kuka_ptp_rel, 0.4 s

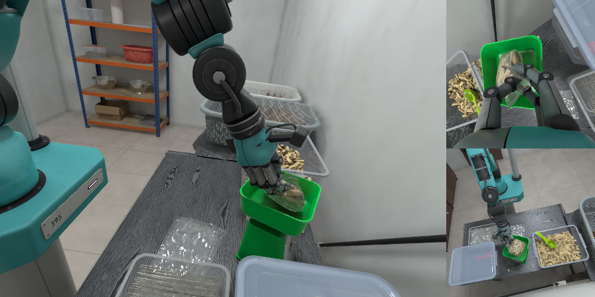R joints -5 28 121 0 -2 124, 545 45 972, 54 5 -84, -40 -87 -30, 0, tips 0 -5 121, 19 -3 121, 0 8 126, -19 -5 121. Camera 452 -306 1216, -3 89 -46, 99 9 10

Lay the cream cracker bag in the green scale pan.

PTP_REL {A1 0.14, A2 0.08, A3 0.17, A4 -0.07, A5 -0.25, A6 -0.13}
